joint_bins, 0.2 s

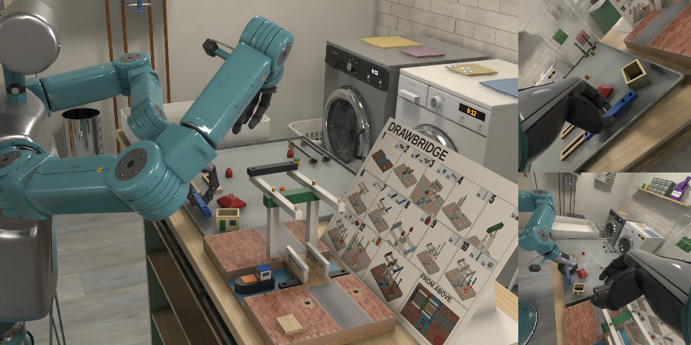R joints 124 56 -69 77 123 -96 -1, 507 -276 292, -27 27 -93, 71 71 0, 32, tips 15 23 124, 21 70 125, 4 70 125. L joints 115 6 -96 109 62 -90 102, 484 -50 38, 0 0 -100, -100 3 0, 10, tips 16 -35 123, 22 -60 125, 3 -59 125. Torso joints 180. Base. Camera 117 -1331 673, 34 85 -39, 93 -37 1

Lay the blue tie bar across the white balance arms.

128 128 128 128 128 128 128 85 128 128 128 128 128 128 128 128 128 129 128 129 128 129 127 127 0 128 128 128 128 128 128 128 128 128 128 128 128 128
